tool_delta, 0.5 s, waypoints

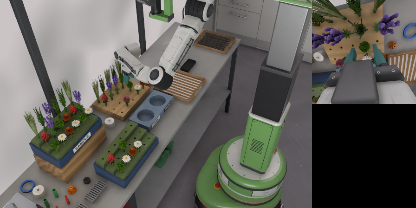R -221 1300 1550, -19 97 11, 52 0 86, 51. Base. Camera 2192, -3 70 71, 100 5 0

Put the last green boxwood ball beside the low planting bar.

R490500547500501500494 B500500500
